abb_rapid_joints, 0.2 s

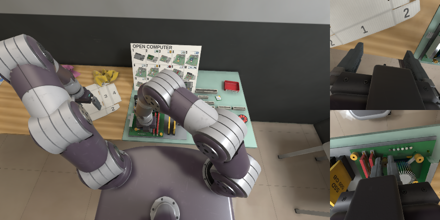R joints -52 38 34 89 -1 20 -131, 296 112 48, 0 -1 -100, -6 100 -1, 15. L joints 37 26 26 97 0 31 -38, 369 425 152, 1 0 -100, 0 -100 0, 94. Torso joints 807. Base. Camera 7 6 809, 48 2 -88, 5 -100 0
T_ROB_R: MoveAbsJ [-52.0,38.1,34.0,88.6,-0.6,19.7,-131.0], vmax, fine, tool0;
T_ROB_R: g_MoveTo 14.6;
T_ROB_L: MoveAbsJ [37.4,25.8,25.7,97.1,0.1,31.0,-37.5], vmax, fine, tool0;
T_ROB_L: g_MoveTo 94.0;
Set_torso [807.5];
Set_base [0.0,0.0,0.0];

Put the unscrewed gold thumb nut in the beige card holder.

T_ROB_R: MoveAbsJ [-52.0,37.8,34.1,88.9,-0.5,19.2,-152.6], vmax, fine, tool0;
T_ROB_R: g_MoveTo 0.4;
Set_base [0.0,-0.1,0.0];
